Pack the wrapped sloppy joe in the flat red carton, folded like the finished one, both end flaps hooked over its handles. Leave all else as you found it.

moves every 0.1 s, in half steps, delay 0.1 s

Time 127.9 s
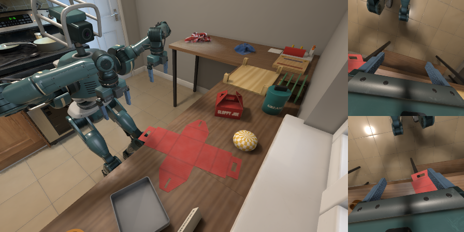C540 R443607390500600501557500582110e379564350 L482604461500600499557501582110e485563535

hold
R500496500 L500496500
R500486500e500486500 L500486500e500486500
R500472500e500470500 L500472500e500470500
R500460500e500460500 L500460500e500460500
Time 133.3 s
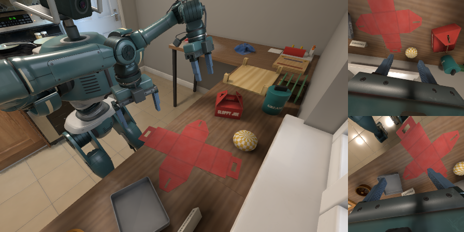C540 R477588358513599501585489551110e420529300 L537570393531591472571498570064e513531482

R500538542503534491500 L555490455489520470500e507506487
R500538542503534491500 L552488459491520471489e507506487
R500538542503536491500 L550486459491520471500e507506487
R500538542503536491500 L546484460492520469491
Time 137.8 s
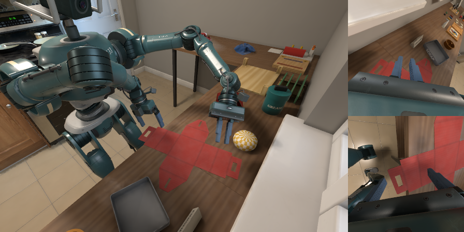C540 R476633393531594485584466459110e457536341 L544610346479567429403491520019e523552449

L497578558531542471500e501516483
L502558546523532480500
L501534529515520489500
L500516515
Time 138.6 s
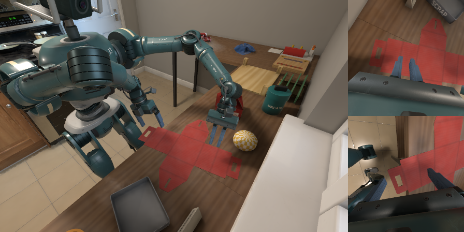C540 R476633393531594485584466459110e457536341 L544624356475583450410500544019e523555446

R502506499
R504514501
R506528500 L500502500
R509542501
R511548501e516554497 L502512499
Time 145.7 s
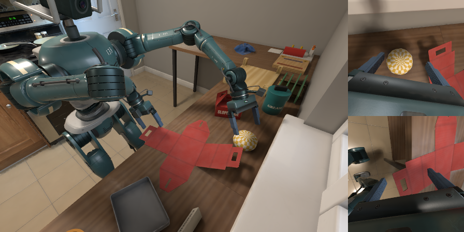C540 R475637396543588479579452462110e461548345 L581618371531582451415500447109e523549457

L503542503
L502528499
L500516500
L500506500
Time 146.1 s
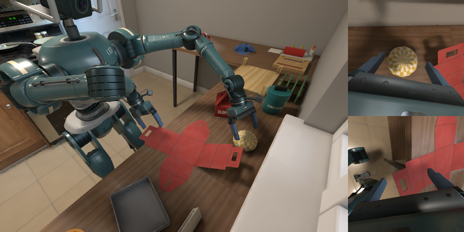C540 R475638396543588479579452462110e461548345 L581625372532582452417500444109e524553456

hold
hold
L502506499
L504512499
L506522498
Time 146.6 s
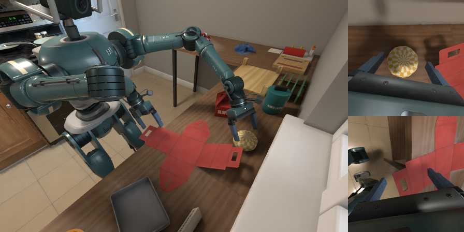C540 R475638396543588479579452462110e461548345 L582627372532582452417500444109e524554455

L507528496498502501500
L506532494
L505532494
L505530494
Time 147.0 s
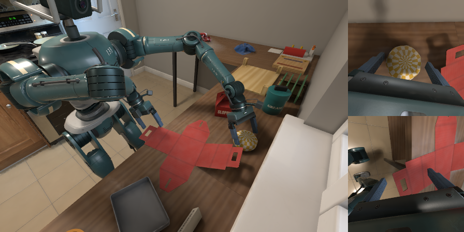C540 R475638396543588479579452462110e461548345 L583632371532582452416500445109e524558454

L505526494
L503520495
L501512497
hold
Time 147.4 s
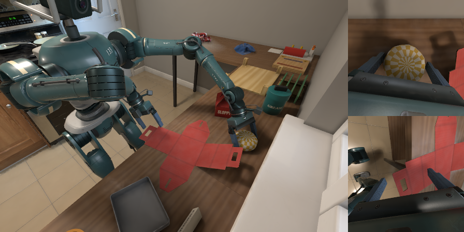C540 R475638396543588479579452462110e461548345 L584638370532582452417500445109e524563451

L500502500
L500502500500500500497
hold
L500498500500500500497
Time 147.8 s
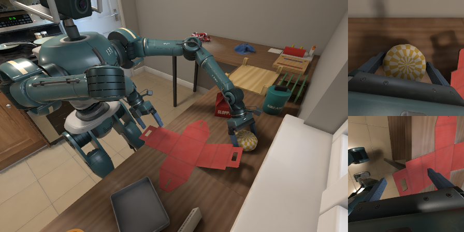C540 R475638396543588479579452462110e461548345 L584639370532582452416500445107e524563451

hold
L500500500500500500497
hold
L500500500500500500497
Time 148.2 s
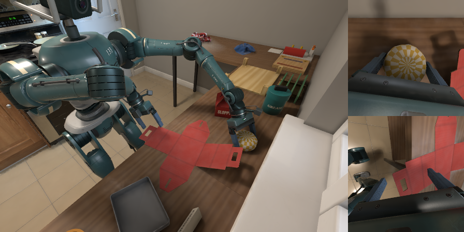C540 R475638396543588479579452462110e461548345 L584639370532582452416500445101e524563451

hold
L500498500
L500488500
L500474500
L500454500
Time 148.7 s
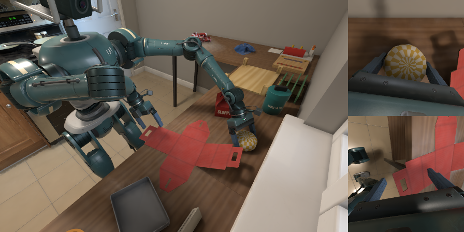C540 R475638396543588479579452462110e461548345 L584638370532582452416500445099e524563451

L500440500
L500432500
L498436501
L501450502
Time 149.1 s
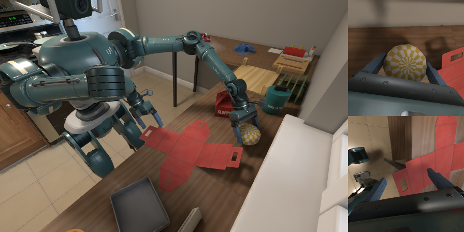C540 R475638396543588479579452462110e461548345 L584626370532582452416500445099e524556454

L500468500
L500484500
hold
hold
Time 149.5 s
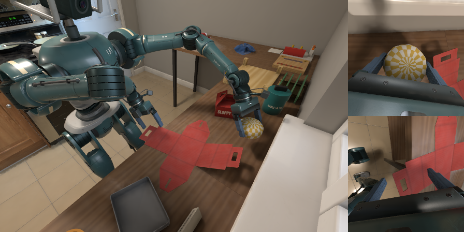C540 R475638396543588479579452462110e461548345 L584619370531582452416500445099e524552455

hold
L487500498500506500500
L472500496500514500500
L450498493499524498500
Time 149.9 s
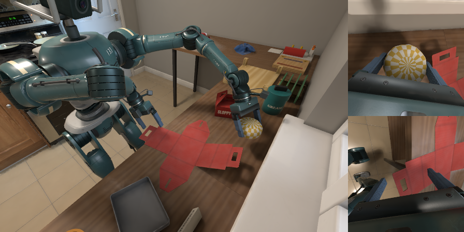C540 R475638396543588479579452462110e461548345 L582619370530582451415500448099e524552455

L432498490500532500500
R500500500 L423498488500536500500
L422500491500536500500
L420500492500538500500
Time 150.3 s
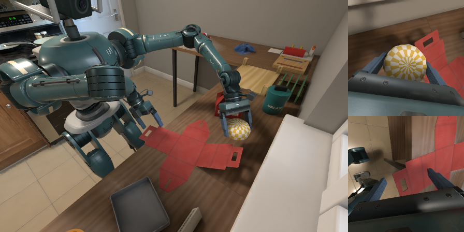C540 R475638396543588479579452462110e461548345 L567619367518582445405500469099e524552461

L420500492500538500500e500504515
L420500492501538502500e499502511
L420498492501538502500e499504511
L422498491498536501500e500508508
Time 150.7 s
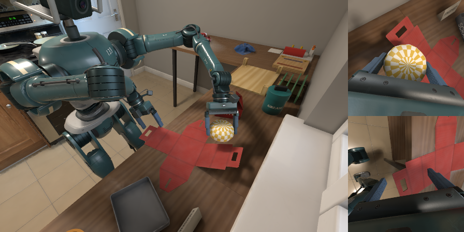C540 R475638396543588479579452462110e461548344 L550619365502582443400500497099e524553465

L422500493498536501500e502508499
L420500493501538502500
L420500493501538502500
L422504493500536500500
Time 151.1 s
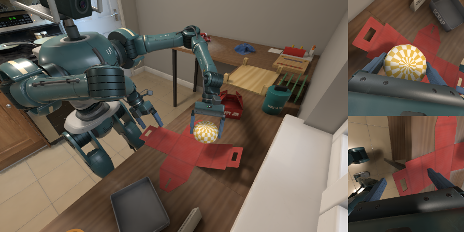C540 R475638396543588479579452462110e461548345 L533619363486582444403500525099e524554465

L431510494500532500500
L448526495500522500500
L466542498500512500500
L479556500
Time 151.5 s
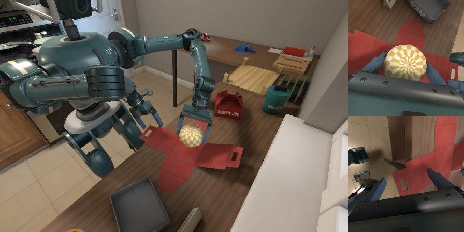C540 R475638396543588479579452462110e461548345 L519625362475582448410501544099e524558462

L487560500
L491552499
L496540499499500503500
L498526501
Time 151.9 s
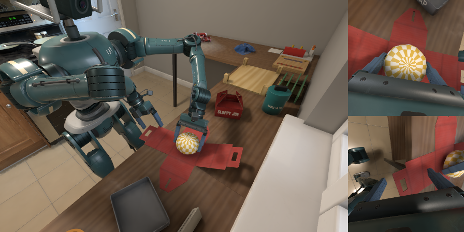C540 R475638396543588479579452462110e461548345 L517635362474582448411500545099e524563461

L500516500500500500511
hold
hold
hold
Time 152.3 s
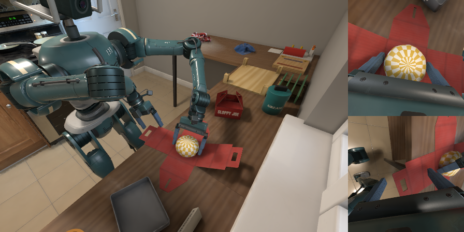C540 R475638396543588479579452462110e461548345 L517638362474582448411500545110e524566460

L501498502
L501490504
Re500502500 L502476506e500480508
L505458511
L510444512501498502500
